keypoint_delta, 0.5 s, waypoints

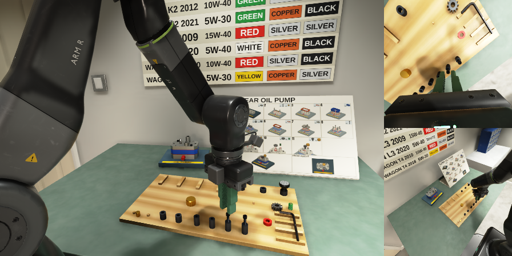R 68 329 454, 0 100 0, 57 0 -82, 14. Base. Camera 410, -1 28 96, 100 5 0

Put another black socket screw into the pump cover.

R502514501493499507503499492 B500500500
